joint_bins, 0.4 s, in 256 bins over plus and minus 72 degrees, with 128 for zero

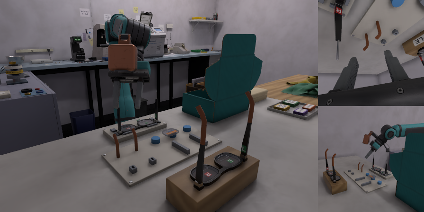R joints 8 -27 124 -18 49 30, 492 -116 131, 53 -31 -79, 51 86 0, 50. Camera 1012 -262 304, -86 40 -32, 43 91 0

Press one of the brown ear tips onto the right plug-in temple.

118 138 129 107 135 172 115
